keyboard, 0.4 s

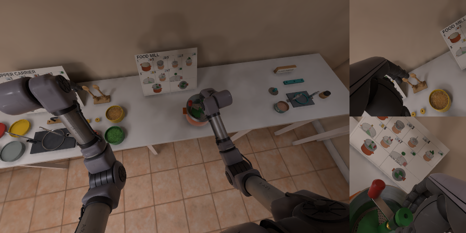R 174 734 417, 2 100 0, -25 1 97, 34, tips 15 22 124, 23 72 125, 5 71 125, -11 40 66, -27 38 59. L -374 468 273, 0 100 0, 35 0 -94, 96, tips 15 12 123, 26 -105 124, 5 -106 125, -16 -106 122, -40 -102 103. Base. Camera 930, 0 92 40, 100 0 0

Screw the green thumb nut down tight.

R> q46
